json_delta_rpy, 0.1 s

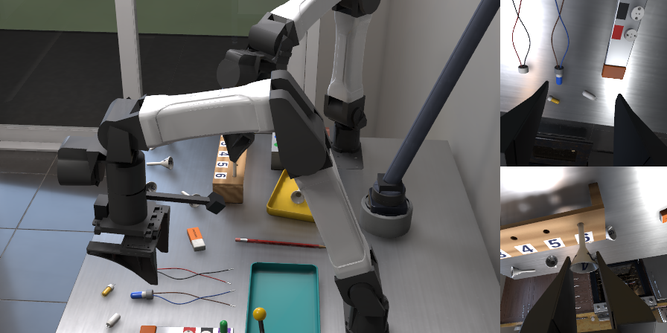R 301 -80 101, 50 1 -86, 0 100 1, 29. L 396 295 117, 3 -3 -100, 6 100 -3, 75. Camera 211 1195 851, 4 -85 -52, -100 -5 1

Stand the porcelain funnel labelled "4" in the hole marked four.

{"right": {"position": {"x": -0.7, "y": -7.2, "z": 5.1}, "rotation": {"roll": -0.4, "pitch": 0.2, "yaw": 0.3}, "grip": 0.34}}
